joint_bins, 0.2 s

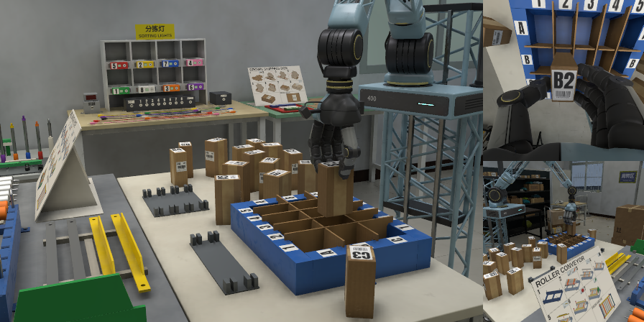R joints -22 37 -1 104 1 40 128, 674 238 231, -1 0 -100, -31 -95 1, 39, tips 0 -32 176, 30 30 178, 0 30 178, -30 30 178. Torso joints 586. Camera 1575 1032 548, -59 -77 -25, -79 61 -2

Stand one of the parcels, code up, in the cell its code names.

128 129 128 128 128 127 128 40 128 128 128 128 128 128 128 128 128 128 128 128 128
